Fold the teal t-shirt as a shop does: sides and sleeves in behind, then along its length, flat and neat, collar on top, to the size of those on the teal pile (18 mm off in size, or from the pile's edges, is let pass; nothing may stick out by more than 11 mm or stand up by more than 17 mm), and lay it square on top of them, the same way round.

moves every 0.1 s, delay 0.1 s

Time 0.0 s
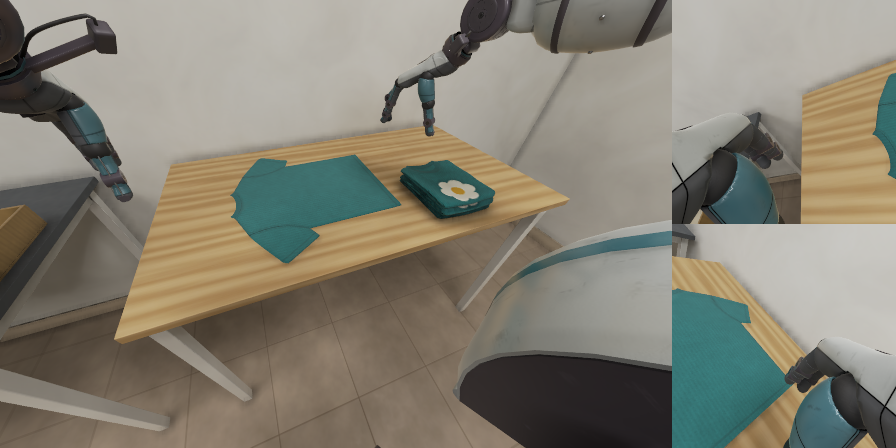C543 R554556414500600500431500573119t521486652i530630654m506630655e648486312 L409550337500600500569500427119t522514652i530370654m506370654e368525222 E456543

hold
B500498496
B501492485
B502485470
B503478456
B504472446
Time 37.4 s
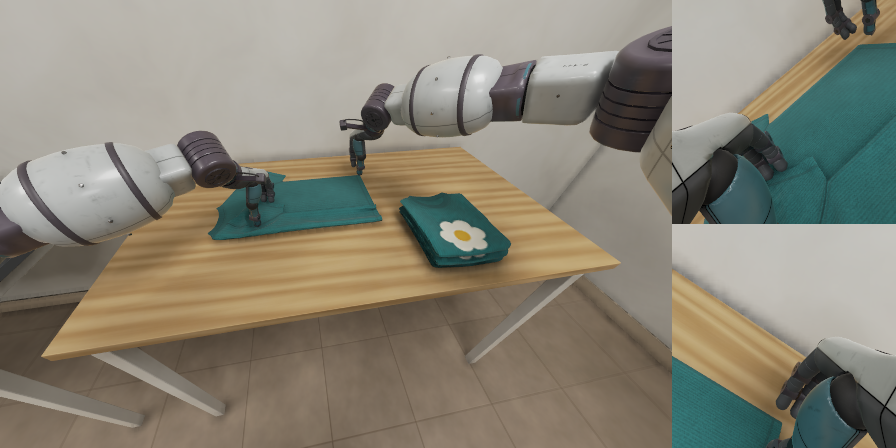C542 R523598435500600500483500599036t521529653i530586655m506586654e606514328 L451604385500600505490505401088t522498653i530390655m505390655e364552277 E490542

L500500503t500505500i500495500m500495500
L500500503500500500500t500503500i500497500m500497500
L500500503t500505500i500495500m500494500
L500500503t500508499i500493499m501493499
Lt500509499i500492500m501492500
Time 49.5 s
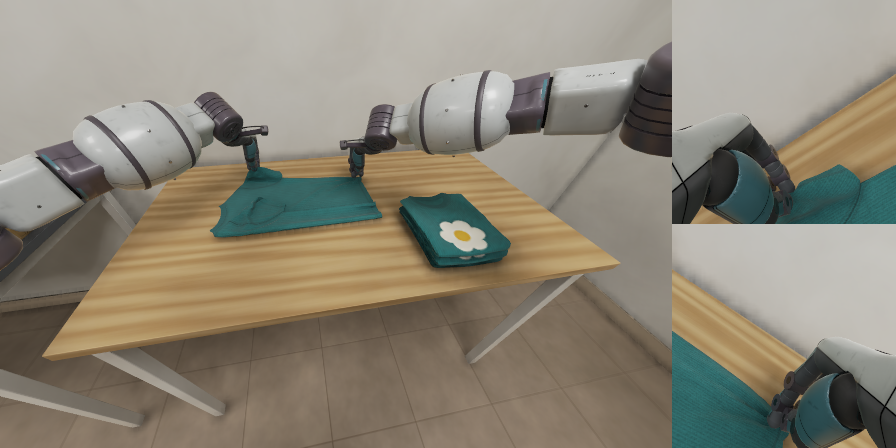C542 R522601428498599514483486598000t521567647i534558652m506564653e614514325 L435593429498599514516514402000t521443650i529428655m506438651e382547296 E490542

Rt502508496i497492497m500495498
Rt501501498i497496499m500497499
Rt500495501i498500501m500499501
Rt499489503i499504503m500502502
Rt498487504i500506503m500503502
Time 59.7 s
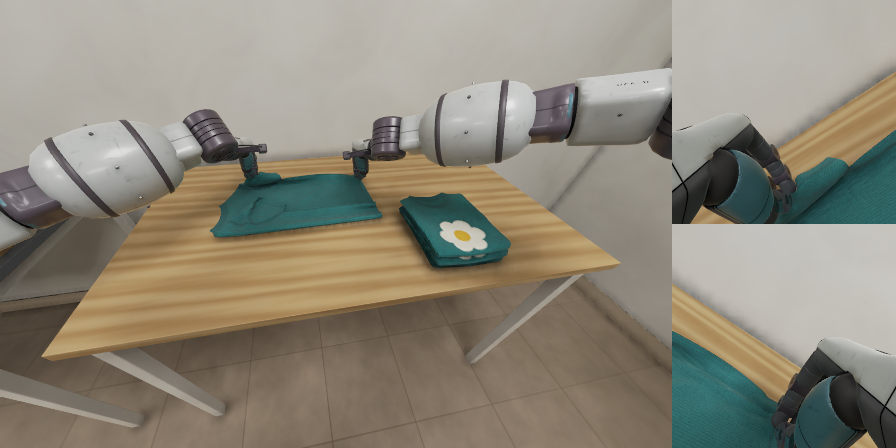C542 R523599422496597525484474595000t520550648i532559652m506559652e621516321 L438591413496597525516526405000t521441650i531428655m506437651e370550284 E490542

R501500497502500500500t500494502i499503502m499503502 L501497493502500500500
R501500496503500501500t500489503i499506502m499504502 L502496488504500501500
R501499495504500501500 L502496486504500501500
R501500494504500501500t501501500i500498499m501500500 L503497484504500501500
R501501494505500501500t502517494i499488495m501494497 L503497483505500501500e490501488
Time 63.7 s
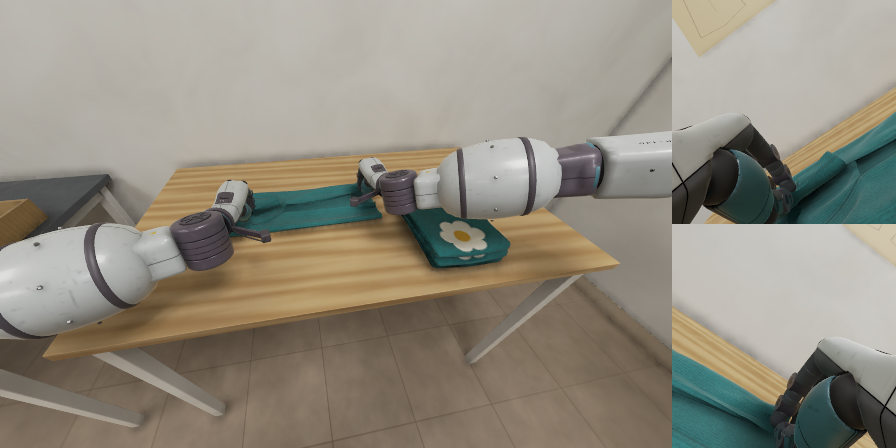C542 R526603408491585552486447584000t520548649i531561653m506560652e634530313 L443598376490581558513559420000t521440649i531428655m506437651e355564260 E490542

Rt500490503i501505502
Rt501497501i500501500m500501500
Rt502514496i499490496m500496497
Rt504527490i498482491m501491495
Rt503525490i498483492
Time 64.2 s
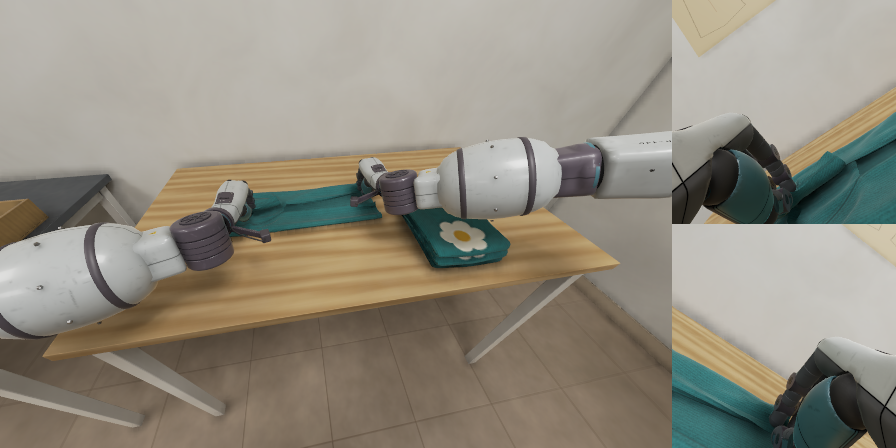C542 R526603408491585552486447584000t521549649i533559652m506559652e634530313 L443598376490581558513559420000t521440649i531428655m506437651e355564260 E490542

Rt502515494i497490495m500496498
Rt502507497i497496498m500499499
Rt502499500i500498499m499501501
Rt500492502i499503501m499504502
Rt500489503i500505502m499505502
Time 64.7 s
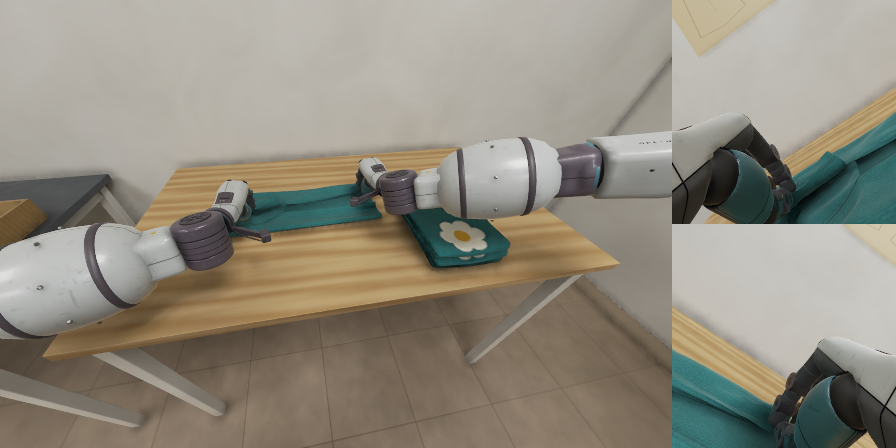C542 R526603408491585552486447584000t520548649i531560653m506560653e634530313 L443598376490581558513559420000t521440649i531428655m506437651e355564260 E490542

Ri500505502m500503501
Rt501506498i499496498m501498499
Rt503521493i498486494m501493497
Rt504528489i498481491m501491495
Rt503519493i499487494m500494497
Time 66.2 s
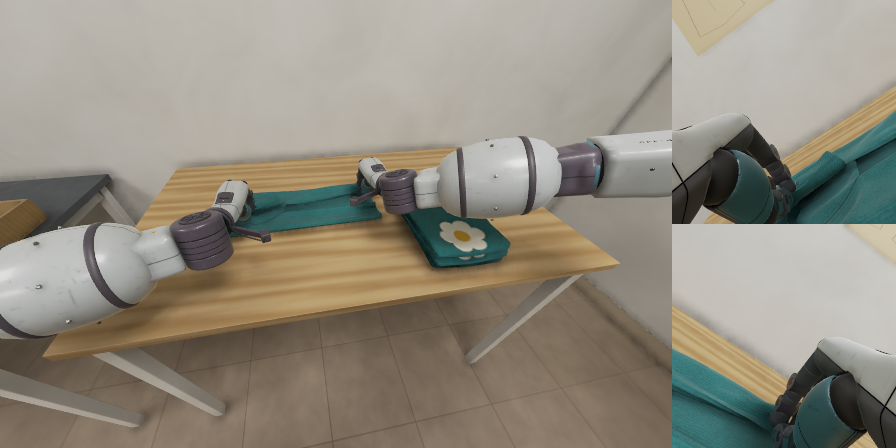C542 R526603408492585551486448584000t521547650i531562654m506563653e634529314 L443598375490582557513558419000t521441649i530428655m506437652e355564260 E490542

R500499499498500500500t500495503i501511502m500509502 L500500500497500499500i500503499m500493503
R500499499498500500500t500494502i499509501m500508501 L500500500497500499500t501518504i499500499m500492502
R500499500t500499500i499502499m500502500 L500501499497500500500t500507501i500499500m500499500
R500499500498500499500t500496500i499504499m500505500 L500500499497500500500t500505500i500496500m500496500
R500499500498500499500t501500500i500501500m500501500e502500499 L500500500497500499500t500500499i500499500m500499500
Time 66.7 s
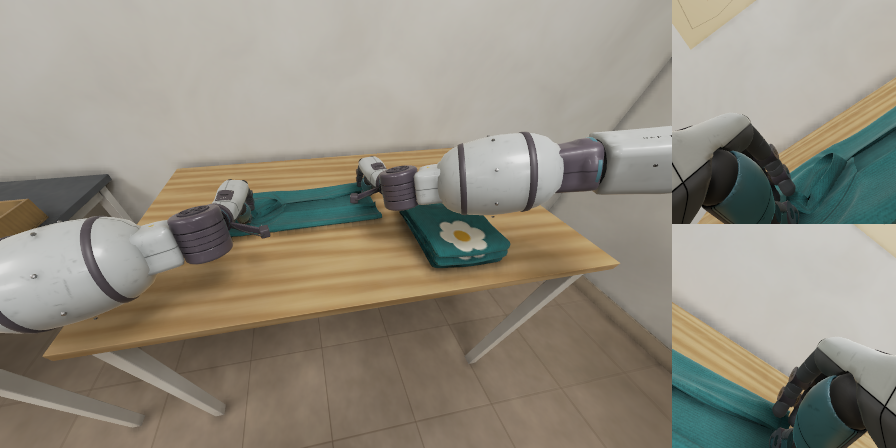C542 R526603407492587548486451586015t521540653i530575655m506575655e634528314 L443599375491585552514553416010t521458653i530428654m506428654e355563260 E490542

R500498500498500500500t501497500i499503500m500503500e500500500 L500500500498500499500t500503500i500496500m500496500
R501499499498500500500t501495500i499505500m500506500 L501500499497500499500t500506500i500493500m500493500
R500495496495500499500t500494500i500507500m500507500 L501496497494500499500t500508500i500492500m500492500e500490503
R501493493491500499500i500505500 L501492495491500499500i500494500e500484504
R501490493489500498500 L501490495489500498500e500485505
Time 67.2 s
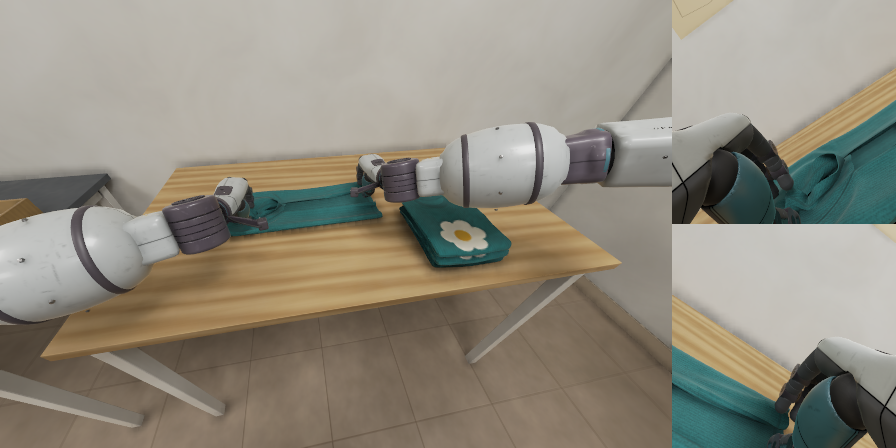C542 R526601405493591541485458590028t521534653i530583655m506583655e634524313 L444597373493589544515545412026t521465653i530419654m506419654e355559262 E490542

R502491493489500498500t500499500 L501491496488500498500e501486507
R501488495489500498500 L500490499488500498500e503485509
R501487496489500498500 L501488501488500498500e503484510
R500485496489500498500 L500487502488500498500
R501485497488500499500 L499487504488500498500
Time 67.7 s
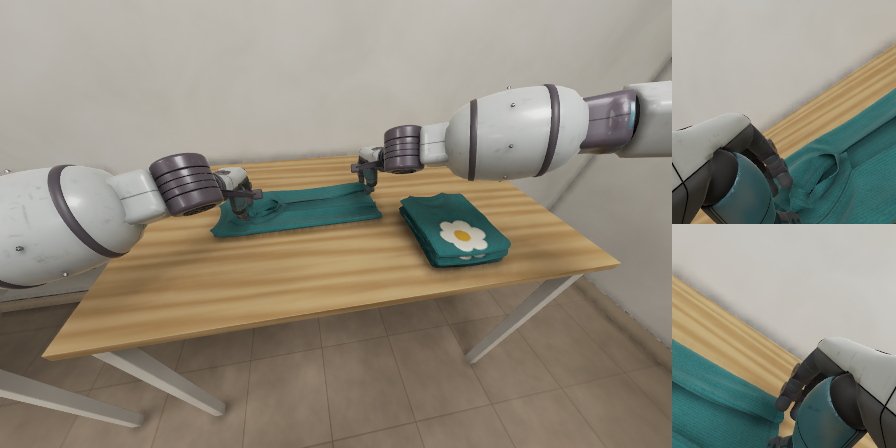C542 R527595402496597524484476596030t521533653i530583655m505583655e633516312 L444593372496597526516526405028t521466653i530418654m506418654e355553265 E490542

R501484499489500498500 L500487506489500498500
R500483500489500498500 L500487508489500498500
R500482502489500498500 L499486510489500498500
R500482502489500499500 L499486511489500498500
R500488501493500499500 L500491507493500499500
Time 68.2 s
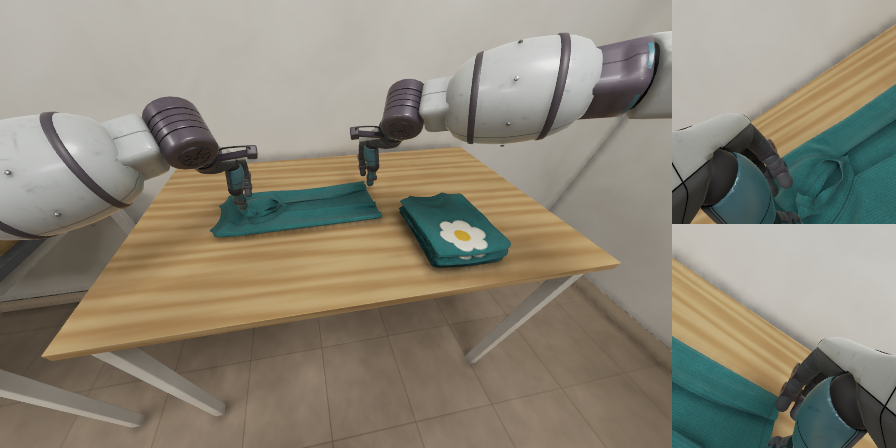C542 R527585401499600502484498599030t521533653i530583655m506583655e628504313 L444585375500600502516502401028t521466653i530418654m506418654e360545274 E490542

R500495501 L500496503
hold
L500500500500500500500
hold
L500500501t500499500i500501500m500501500
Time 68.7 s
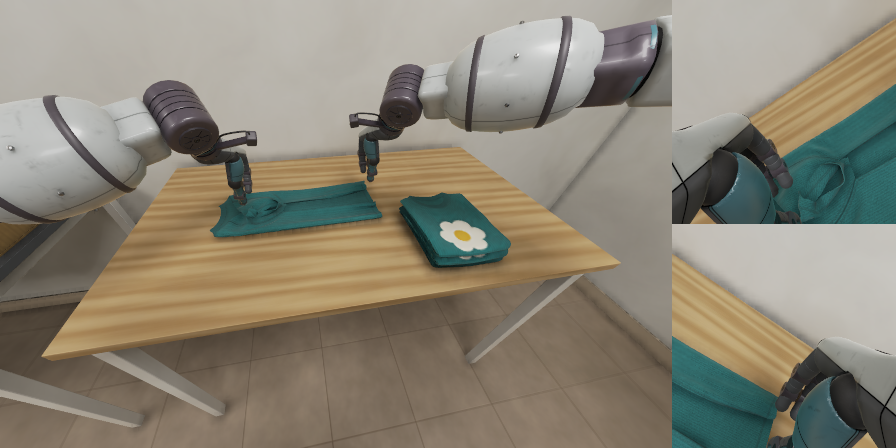C542 R527584401500600500483500599030t521533653i530583655m506583655e628503313 L444584376500600500516500401028t521466653i530418654m506418654e361544275 E490542

L500501508499498500500t500495500i500504500m500504500
L500502517498496499500m500505500e509496512
L501504524497495499500t500496500i500504500
L501505527497495499500i500502500m500501500
L500507527496494499500t501490497i500506498m500503499
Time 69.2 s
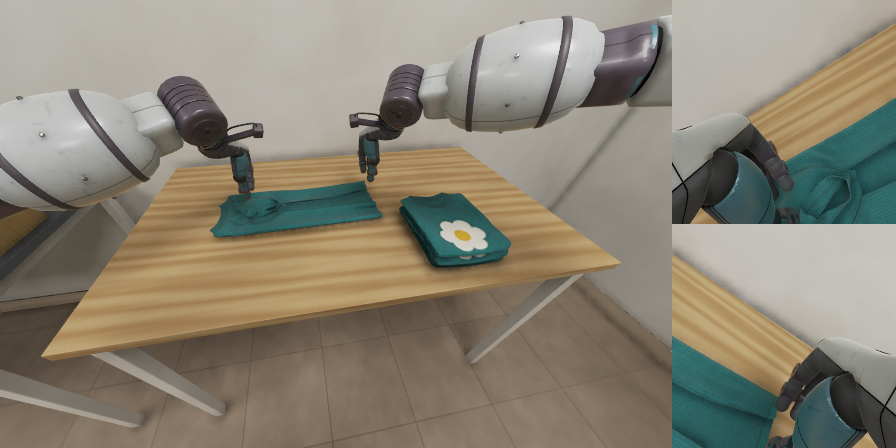C542 R527584401500600500483500599030t521533653i530583655m505583655e627503313 L444586385502600496523495403018t522461653i530423654m506423654e367544281 E490542

L500509526496494499500t500499500i500501500m500501500
L500511523496494499500t500497499i500502499m500501499
L500513520497493499500t499505501i500497501m500499500
L500515516497493499500t500501500i500499500m499500500e514503512
L500515512497494499500t500494499i500504499m500502500e512502510
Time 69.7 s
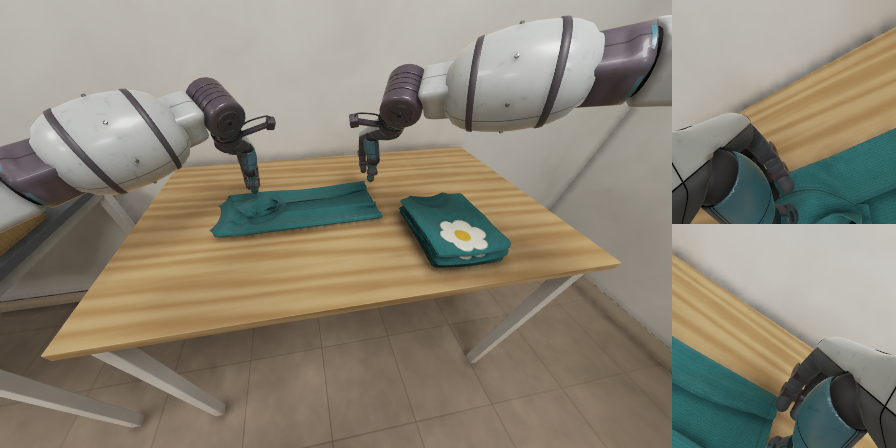C542 R527584401500600500483500599030t521533653i530583655m505583655e627503313 L445592397505599488534487407015t522459652i530424654m506424654e376546290 E490542

L500514508497495500500t501487497i500508498m500504499
L500514505498496500500
L500510503499498500500t499508502i500495502m500498501
L500507502
L500506500t499510503
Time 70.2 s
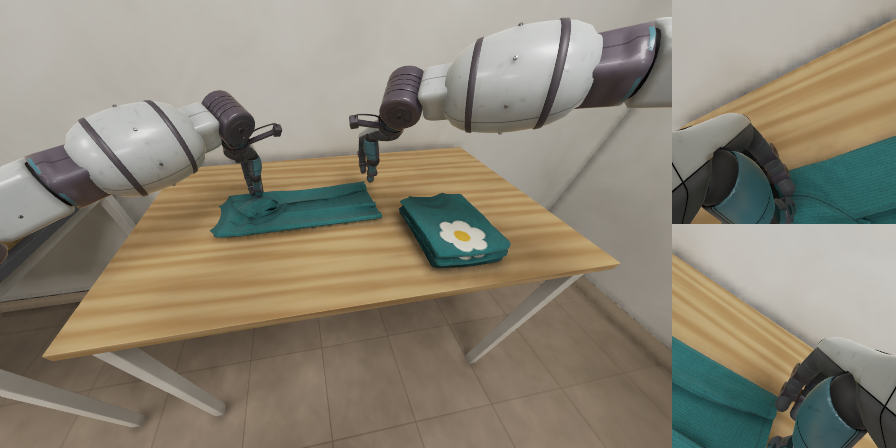C542 R527585401500600500483500599030t521533653i530583655m506583655e627504313 L445599399507599484539483410011t521457652i530425654m506425654e379548293 E490542

L500507500
L500508500
L500509500
L500508500
L500506500
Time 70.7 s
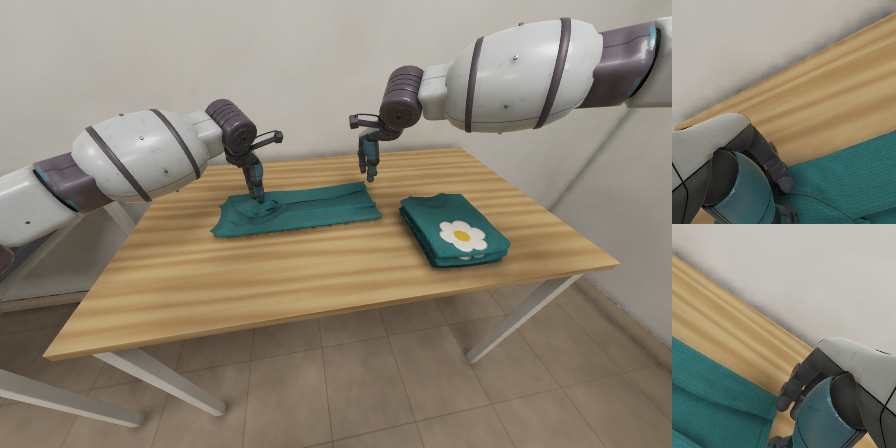C542 R527585401500600500483500599030t521533653i530583655m506583655e627504313 L445603399506599484539483410016t521460654i530424655m506424654e379551293 E490542

L500503500
hold
L500500500
hold
Lt500501500m500499500
L501501498502500501500t500503500i500498500m500497500
L502501497504500501500t500501500i500499500m500499500
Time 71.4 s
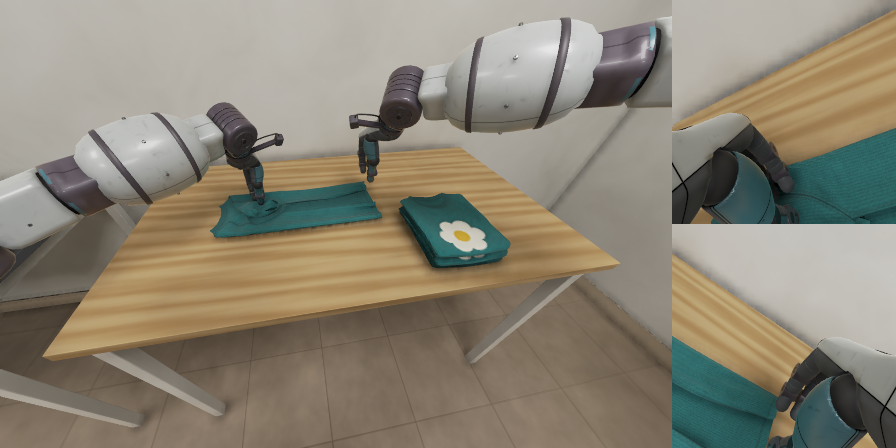C542 R527585401500600500483500599030t521533653i530583655m505583655e627504313 L445604399506599486539484409017t521461653i530423655m506423654e379551292 E490542

L502500496504500501500t500503500i500496500m500496500
L501500496503501501500t500501500i500498500m500499500
L500501497t500504500i500495500m500496500
L501501497501501501500t501501500i500499500m500499500e498498499
L501500497501501501500t501504500i500497500m500496500e497497498
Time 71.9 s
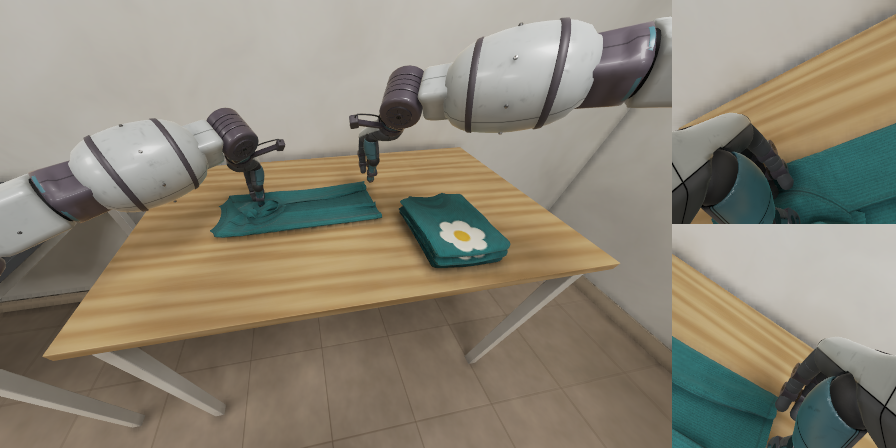C542 R527585401500600500483500599030t521533653i530583655m505583655e628504313 L446604398504599491538490408025t521464653i530419655m506419654e377551291 E490542

L501500497t500502500i500499500m500499500e497498498
L501500497501501500500t500506500i500496500m500496500
L501500497t500502500i500499500m500499500
L501500497501501500500t500504500i500496500m500496500
L501500498t500501500i500498500m500499500
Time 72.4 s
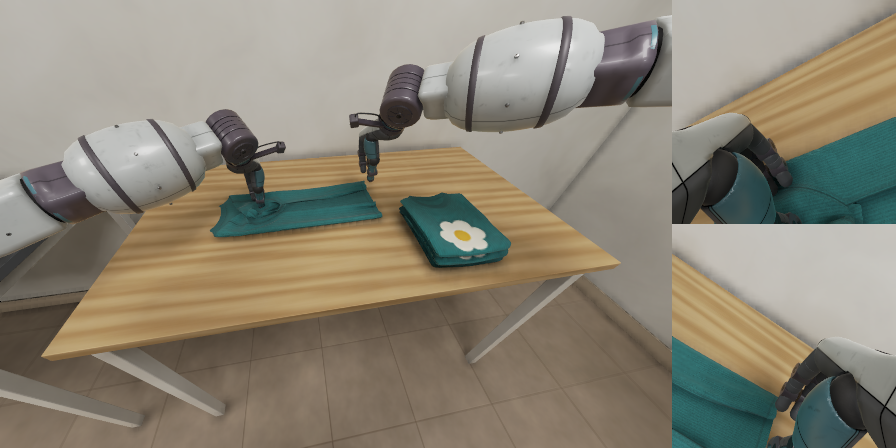C542 R527584401500600500483500599030t521533653i530583655m505583655e628503313 L446603396503600493537492407032t521468653i530415655m506416654e376551289 E490542

L501500497501501501500t500504500i500496500m500496500
L501500497t500501500i500499500m500499500
L501501497500501500500t500504500i500497500m500496500
L501500497500501500500t500501500i500500499m500499500
L500500497t500504500i500497500m500496500
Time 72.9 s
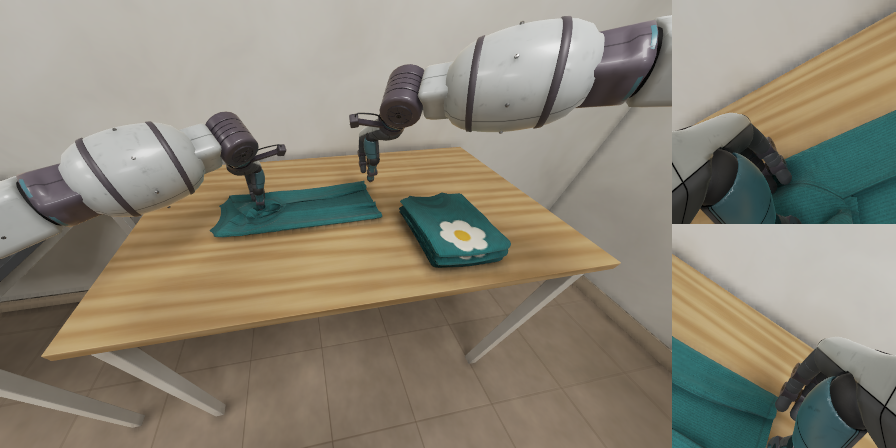C542 R527584401500600500483500599030t521533653i530583655m505583655e628503313 L446603394502600494535493407040t521472653i530411654m506412654e375551289 E490542

L500500497501501500500t500502500i500499500m500499500
L501500497t500505500i500496500m500496500
L501500497500501500500t500502500i500499500m500499500
L501500498500501500500t501506500i500496500m500496500
L501501498t501502500i500499500m500499500
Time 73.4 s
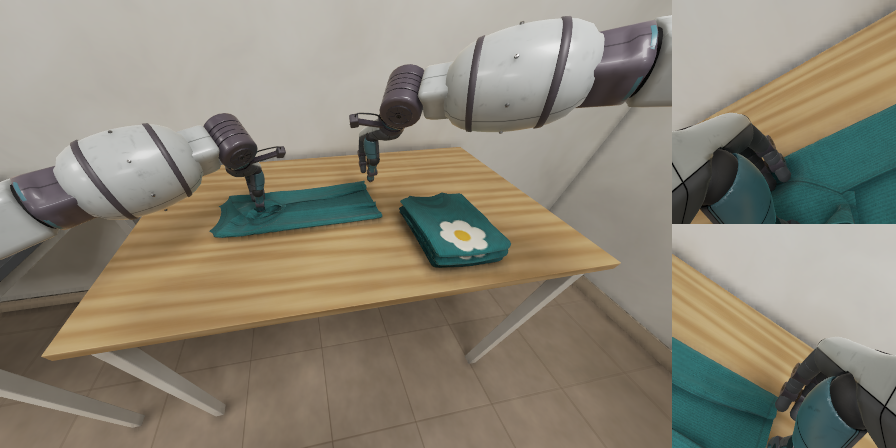C542 R527584401500600500483500599030t521533653i530583655m505583655e628503313 L447603393502600494534494406048t521476653i530408654m506408654e374551288 E490542

L501500497500501500500t500504500i500496500m500496500
L501500497t500501500i500499500m500499500
L501500497501501500500t500504500i500496500m500496500
L501500497t500501500i500499500m500499500
L500500497500501500500t500504500i500496500m500496500
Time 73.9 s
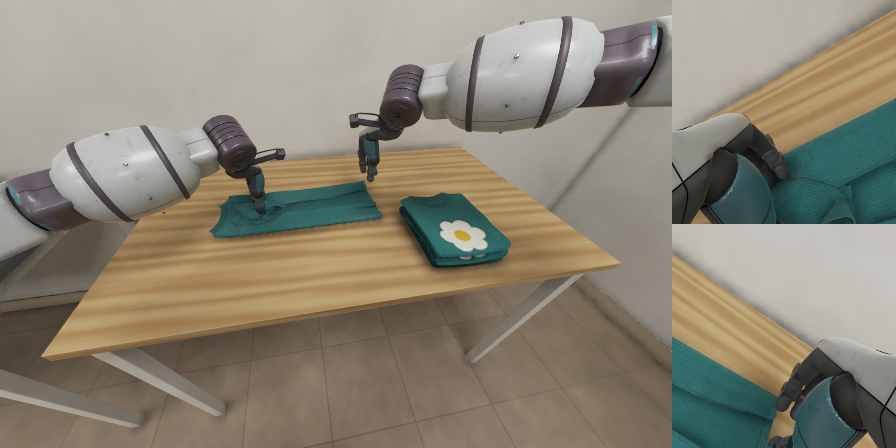C542 R527584401500600500483500599030t521533653i530583655m506583655e628503313 L447603392502600495533495406055t521480653i530404654m506404654e373551287 E490542

L500500497500501500500t500501500i500499500m500499500
L500501497500501500500t500504500i500496500m500496500
L500501497500501500500t500501500i500499500m500499500
L500500497500501500500t500505500i500497500m500496500
L501500497t500502500i500499500m500499500
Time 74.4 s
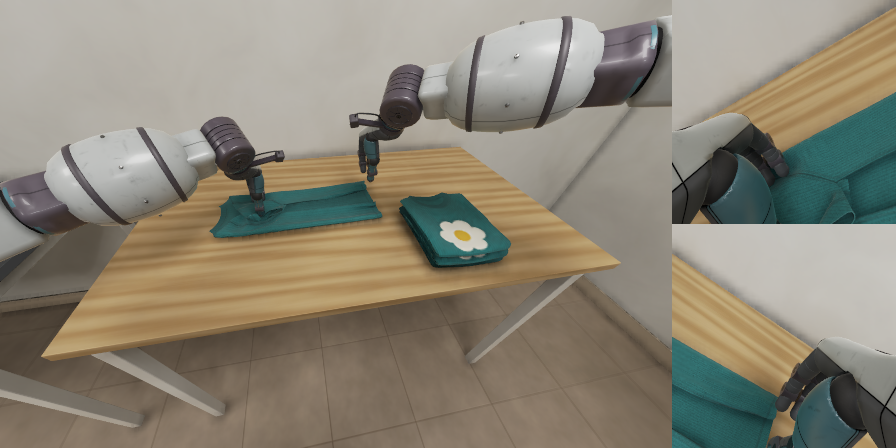C542 R527584401500600500483500599030t521533653i530583655m505583655e628503313 L447603390502600496531495405062t521483653i530400654m506400654e372552285 E490542

L501500497500501500500t500505500i500496500m500496500
L501501497t500502500i500499500m500499500
L500500497500501500500t500506500i500497500m500496500
L500500497t500504500i500499500m500499500
L500500497500501500500t500507500i500496500m500496500
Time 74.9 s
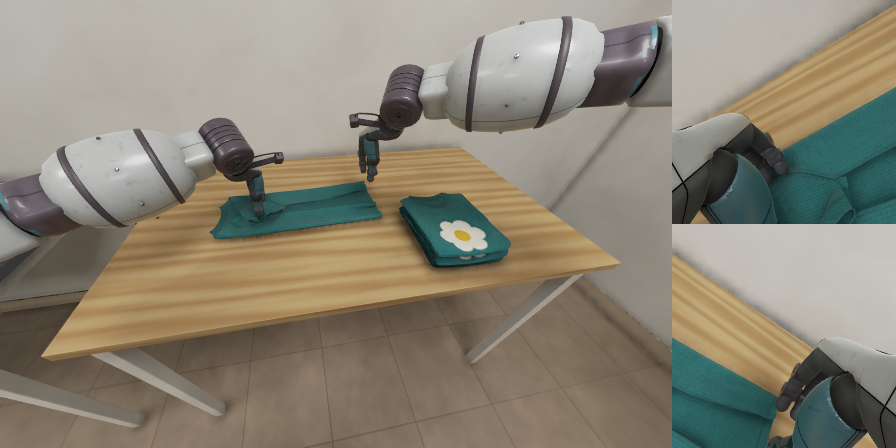C542 R527584401500600500483500599030t521533653i530583655m505583655e628503313 L447603388501600496529496404071t521488653i530396654m506396654e371552284 E490542

L501501497t500503500i500499500m500499500
L501501497500501500500t500503500i500496500m500496500
L500500497t500505500i500494500m500493500
L500500498500501500500t500509500i500491500m500491500
Lt500512500i500490500m500488500
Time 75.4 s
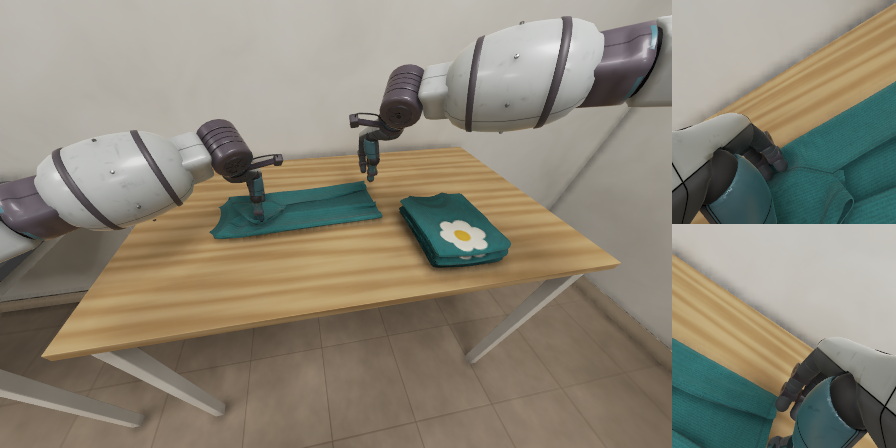C542 R527584401500600500483500599030t521533653i530583655m506583655e628503313 L448603387501600496528496404087t521496653i530389655m505389654e370552284 E490542

Lt500511500i500489500m500489500
Lt500510500i500489500m500489500
Li499495500
Li500497500m500495500
hold
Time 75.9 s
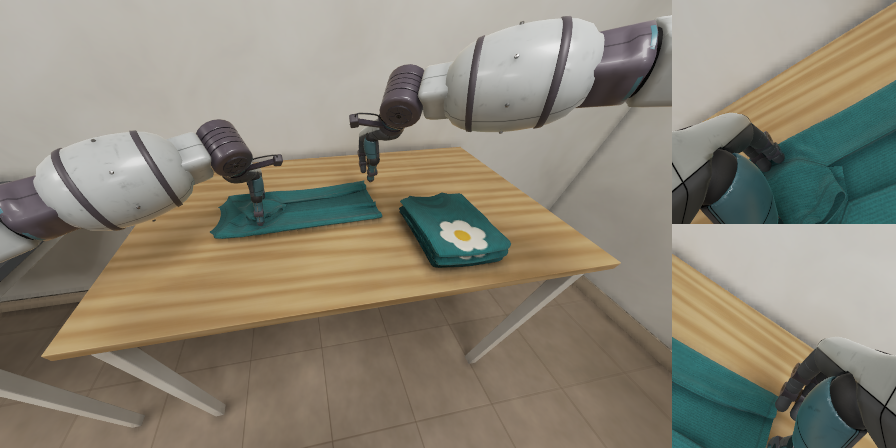C542 R527584401500600500483500599030t521533653i530583655m505583655e628503313 L448603387501600496527496404115t521510653i530375655m505374654e370552284 E490542

Lm501498500
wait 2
Lm500499500
Rt500498500i500501500m500501500 L500499500t501498500i500501500m500501500
R501497498500498500500t500495500i500505500m500505500 L500495500501503500500t501494500i500505500m500505500e497493498
R501493496500495500500t500494500i500506500m500506500 L500489500501507500500t500492500i500508500m500509500e496491497
R502489495500493500500 L500483501501510500500t500491500i500509500m500511500
R502487494500493500500 L501481502501512500500t500490500i500510500m500511500
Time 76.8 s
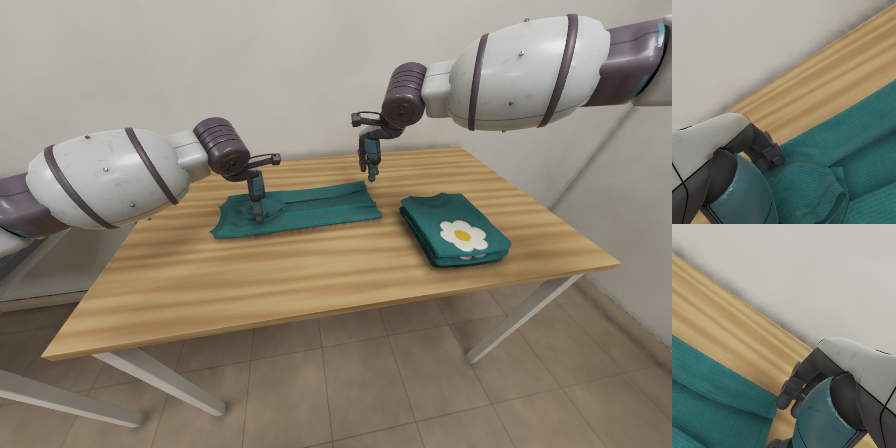C542 R528582400500600500479500598040t521528653i530588655m505589655e630503311 L448600387501600497521497402101t522502653i530382655m506380654e368549282 E490542

R502486494499492500500e510502493 L502481504501514500500t500489500i500510500m500510500
R502486493499491500500e510502493 L502481505501514500500t500489500i500510500m500510500
R502486493500490500500 L502482506501514500500t500489500i500510500m500511500
R502485493500490501500 L502482507501515499500t500501500i500499500m500501500
R502485493499491501500 L502485507501514499500t500489500i500507500m500503500
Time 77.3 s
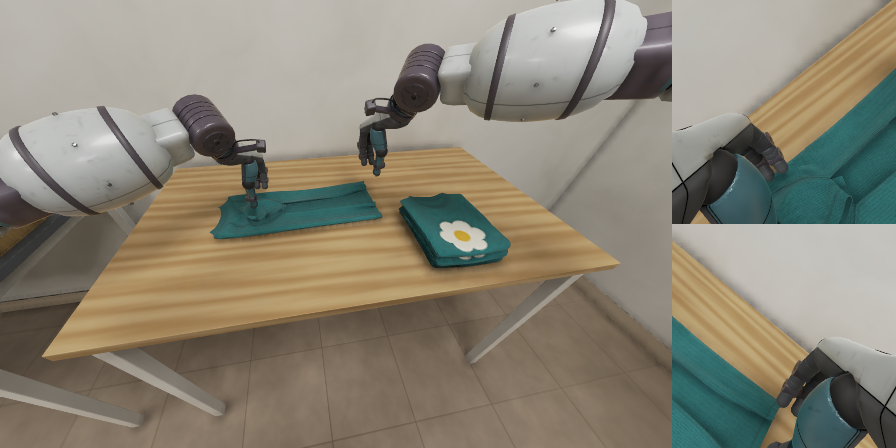C542 R529575397500600500463500593042t521527653i530589655m505590655e635503307 L449591389500600499495499400069t522486653i530397655m506397654e367546281 E490542

R502486494499492500500 L502487508501513500500t500501500i500501500
R502489495500493500500 L503490508501511500500t500497500i500504500m500505500
R502491496500494500500 L502492508501509500500t500498500i500502500m500501500
L502495504500505500500t501484498i500511499m500504499
L501498501500502499500t500499500i500502500m499502500
